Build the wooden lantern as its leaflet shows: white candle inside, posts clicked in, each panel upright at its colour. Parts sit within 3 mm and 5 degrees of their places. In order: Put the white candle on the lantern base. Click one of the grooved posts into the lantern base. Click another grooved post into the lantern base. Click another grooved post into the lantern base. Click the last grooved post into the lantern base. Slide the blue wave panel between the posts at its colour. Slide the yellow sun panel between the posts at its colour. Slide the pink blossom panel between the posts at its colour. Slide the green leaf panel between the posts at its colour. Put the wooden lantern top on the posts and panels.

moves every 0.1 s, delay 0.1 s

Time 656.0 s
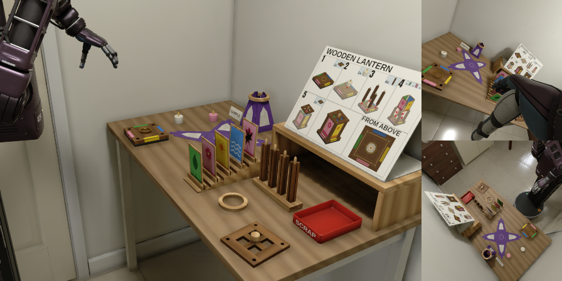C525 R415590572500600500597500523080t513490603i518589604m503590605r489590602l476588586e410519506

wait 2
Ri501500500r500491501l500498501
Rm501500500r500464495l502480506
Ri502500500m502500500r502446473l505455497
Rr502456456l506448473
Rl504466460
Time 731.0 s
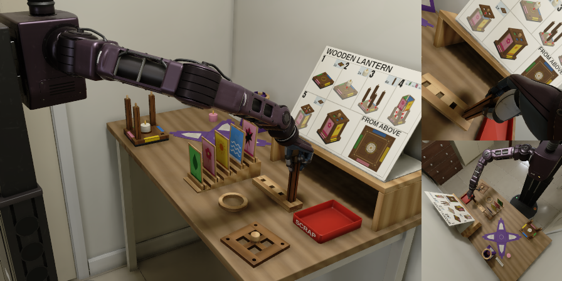C525 R563647514500600500587500550014t512526604i521553605m506554605r492534553l482533548e495572468

Rr500500498
Ri498491497r500500498l500500498
Rl501499499
hold
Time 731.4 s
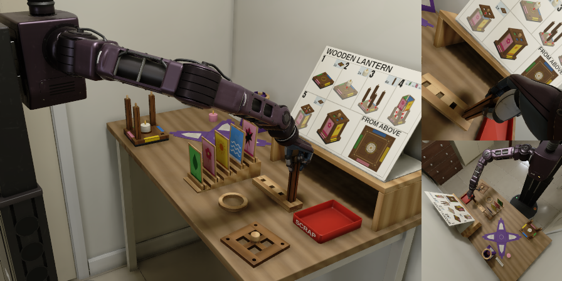C525 R563647514500600500587500550014t512526604i520553605m505554605r492534551l483533545e495572468

hold
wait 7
R498487501
R498474501
R499460500
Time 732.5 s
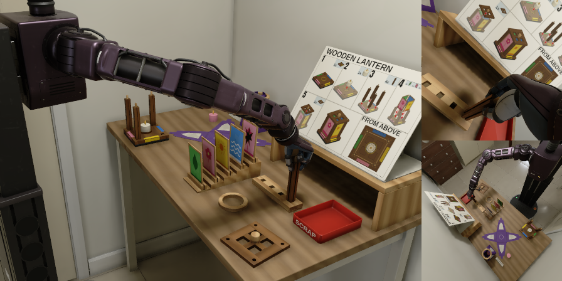C525 R563645514500600500587500550014t512526604i520553605m505554605r492533551l483532545e495571467

R498450501
R497444502
R495444504
R490446511e495481494
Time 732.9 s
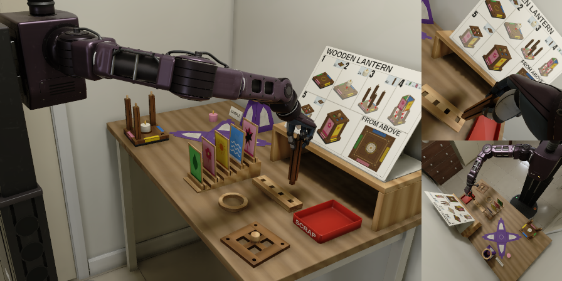C525 R563623515500600500587500550014t512526604i520553605m505554605r492533551l483532545e492563460

R484450519500501500500
R476458528
R470468535
R466479540
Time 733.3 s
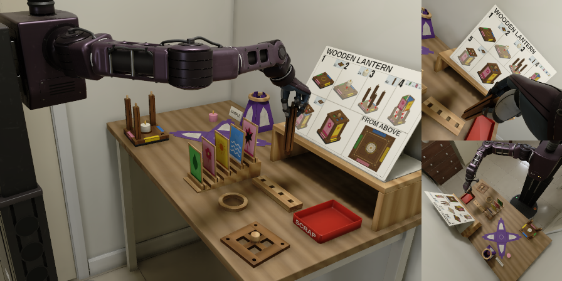C525 R556606521501600500587500549014t512526604i520553605m505554605r492533551l483532545e491558459

R464489543
R463497544
R462502544
R461506544
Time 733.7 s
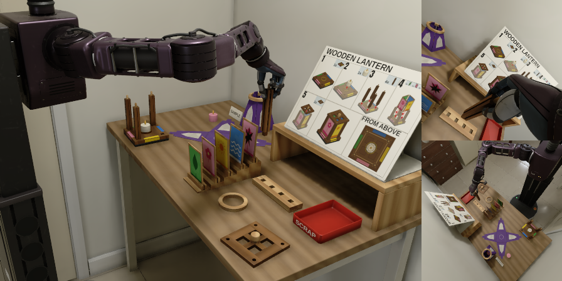C525 R542600538501600500587499549014t512526604i520553605m505554605r492533551l483532545e493556464

R462508543500501500500e511493527
R462508543
R463508543
R462510544e510495540
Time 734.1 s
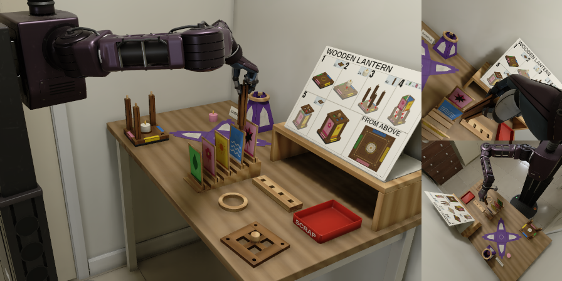C525 R525603555501600500588499548014t512526604i520553605m505554605r492533551l483532545e498553476

R462510544501500501500e507486545
R462509544e502476552
R462509543e497473556
R462509542e493480558
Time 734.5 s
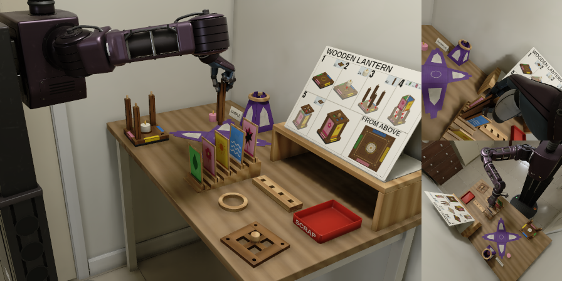C525 R507608575501600500588499548014t512526604i520553605m505554605r492533551l483532545e499545502

R462509542e490486557
R463509542500501500500e486491557
R463509543e481492557
R463509542e477495555
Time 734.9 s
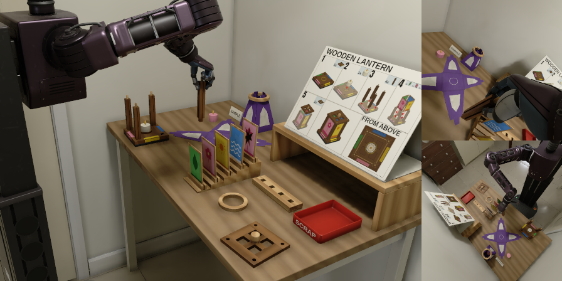C525 R493612590501600500588499548014t512526604i520553605m505554605r492533551l483532545e495541520

R462510542501500499500e476501551
R462512542
R464515541
R464518541e478532540
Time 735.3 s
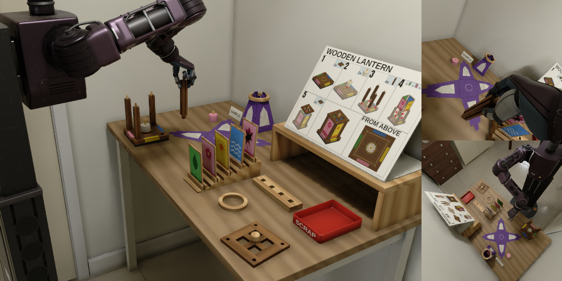C525 R477616607502600500588498547014t512526604i520553605m505554605r492533551l483532545e484542542

R465522539e480545535
R468527536e479555531
R473531531501501500500
R479533523e478542518
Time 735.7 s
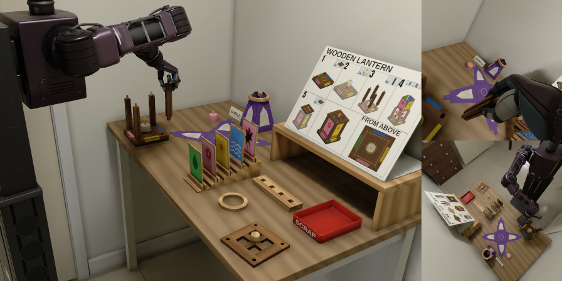C525 R461627624501600500588499547014t512526604i520553605m505554605r492533551l483532545e471563559

R486531515501500499500e482538512
R493526507e489531505
R497519502e495521500
R500510500
